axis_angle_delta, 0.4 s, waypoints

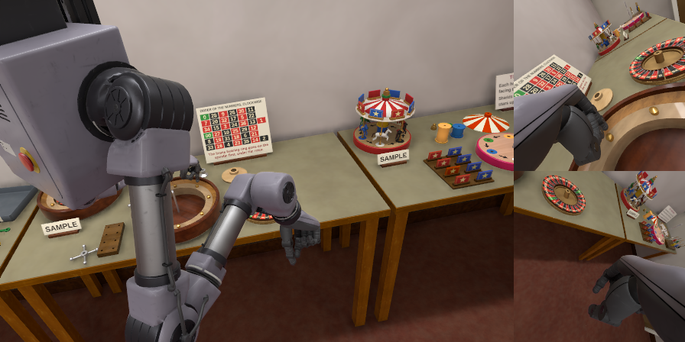R 242 -332 230, -32 -20 -93, 94 4 -33, 10, tips 15 29 124, 22 64 126, 5 44 74, -11 40 66, -27 38 59. L 485 286 87, 15 -4 -99, -95 26 -15, 0, tips 21 -44 80, 20 -48 125, 5 -43 74, -11 -40 67, -27 -38 59. Base. Camera -231 -639 879, 63 53 -57, 58 -81 -10

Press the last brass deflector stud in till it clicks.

right position: 0.0 0.0 0.0
left position: 0.0 0.0 -0.6; rotation: -0.42 -0.91 0.01 0.1; index: 0.0 0.0 0.0
base: 0.0 0.0 0.0
